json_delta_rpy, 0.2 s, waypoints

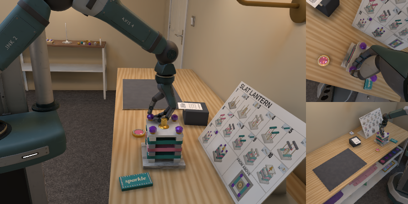R 76 520 159, -38 -46 -80, 51 62 -60, 14, tips 15 32 124, 21 60 126, 4 62 125. Base. Camera 766 121 545, -80 46 -39, 48 88 5

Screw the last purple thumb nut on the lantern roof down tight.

{"arm": {"position": {"x": -0.3, "y": 1.6, "z": 1.8}, "rotation": {"roll": 0.0, "pitch": 0.0, "yaw": 4.0}, "grip": 0.21, "thumb": {"thumb_x": 0.0, "thumb_y": -4.0, "thumb_z": 0.0}, "index": {"index_x": 0.0, "index_y": 4.0, "index_z": 0.0}, "middle": {"middle_x": 0.0, "middle_y": 4.0, "middle_z": 0.0}}}
